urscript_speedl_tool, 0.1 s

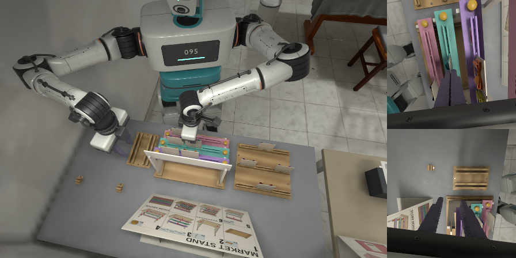R -255 659 274, -1 100 1, 31 0 95, 40. L -18 743 342, 0 100 0, -19 0 -98, 1. Base. Camera 1730, -2 88 47, 100 2 0

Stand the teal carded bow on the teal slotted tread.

speedl(in_tool([0.000, 0.000, 0.000, 0.00, 0.00, 0.00]), a=5) # right
rq_move(175) # right
speedl(in_tool([0.002, -0.002, 0.020, 0.00, 0.00, 0.00]), a=5) # left
rq_move(255) # left
set_base([0.000, 0.000, 0.00])
